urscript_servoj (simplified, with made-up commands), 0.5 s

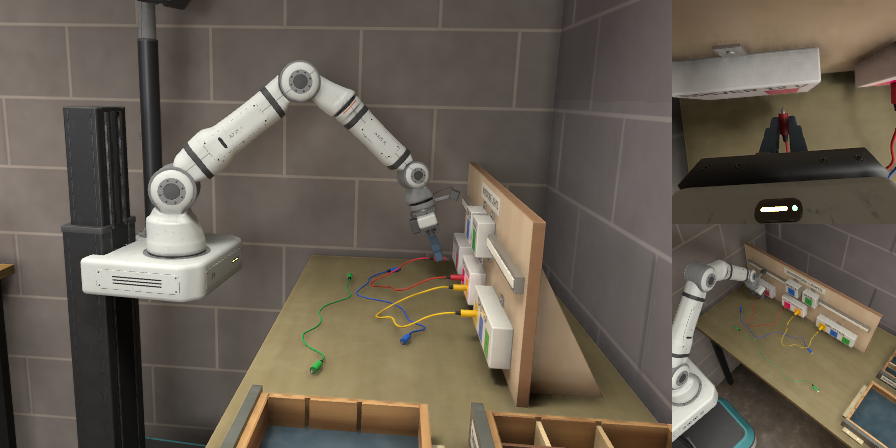R joints -18 44 90 -9 27 20, 707 190 71, 34 3 -94, 9 -100 0, 12. Torso joints 515. Base. Camera 729 -1375 476, -18 96 -21, 98 19 2
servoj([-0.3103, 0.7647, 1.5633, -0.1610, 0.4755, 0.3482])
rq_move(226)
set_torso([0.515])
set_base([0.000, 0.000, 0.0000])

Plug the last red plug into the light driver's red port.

servoj([-0.3058, 0.7846, 1.5317, -0.1522, 0.4836, 0.3334])
rq_move(255)
